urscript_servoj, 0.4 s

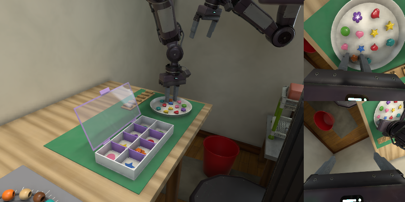R joints 0 13 -34 133 1 -114 50, 377 -74 1066, 26 -4 -96, 25 97 2, 110. L joints 64 23 -112 83 -55 -20 120, 399 110 800, 0 0 -100, 46 89 0, 29. Torso joints 871. Camera -19 819 1169, 54 -73 -42, -79 -61 3
servoj([-0.0030, 0.2329, -0.5926, 2.3226, 0.0260, -1.9884, 0.8651]) # right
rq_move(0) # right
servoj([1.1183, 0.4081, -1.9478, 1.4442, -0.9683, -0.3537, 2.1030]) # left
rq_move(188) # left
set_torso([0.871])

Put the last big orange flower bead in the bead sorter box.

servoj([1.1188, 0.4075, -1.9469, 1.4442, -0.9691, -0.3524, 2.1032]) # left
rq_move(255) # left
